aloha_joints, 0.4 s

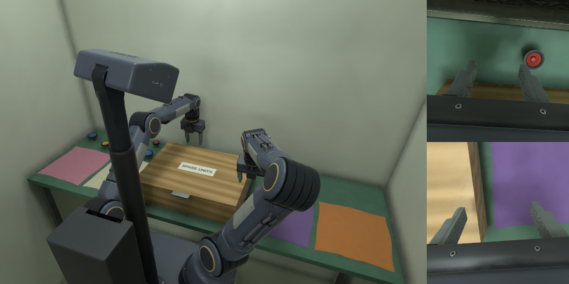R joints -53 -6 -36 118 -31 60 28, 372 -216 171, 27 0 -96, 0 -100 0, 88. L joints -14 60 -12 40 -11 79 9, 670 149 94, 8 0 -100, 1 -100 0, 58. Torso joints 392. Base. Camera -417 -340 846, 79 28 -54, 34 -94 0
[-0.239, 1.039, -0.201, 0.690, -0.192, 1.386, 0.163, 0.52, -0.927, -0.104, -0.635, 2.058, -0.543, 1.056, 0.487, 0.80, 0.392, 0.000, 0.000, 0.000]

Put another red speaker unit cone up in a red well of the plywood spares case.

[-0.311, 1.134, -0.194, 0.663, -0.188, 1.344, 0.254, 0.52, -1.025, -0.214, -0.375, 2.218, -0.614, 1.141, 0.865, 0.80, 0.392, 0.000, 0.000, 0.000]
